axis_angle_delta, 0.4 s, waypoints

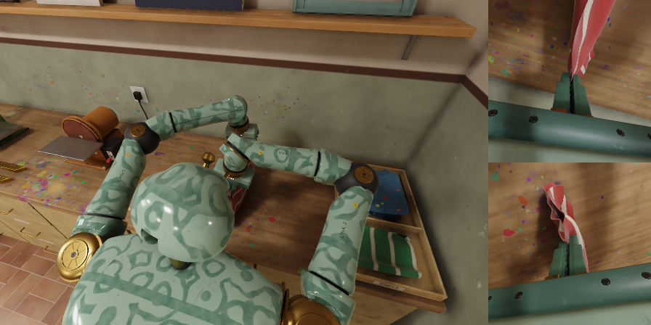R 436 24 166, 18 19 -97, 0 98 19, 2. L 644 31 171, 25 -12 -96, 1 99 -12, 3. Base. Camera -17 -161 738, 70 22 -68, 28 -96 -1

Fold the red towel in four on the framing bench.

right position: 0.0 -1.2 -2.1; rotation: 0.99 -0.11 0.01 1.6; gripper: 0.0
left position: 0.0 -1.1 -2.0; rotation: 0.62 0.78 -0.08 0.1; gripper: 0.0
base: 0.0 0.0 0.0
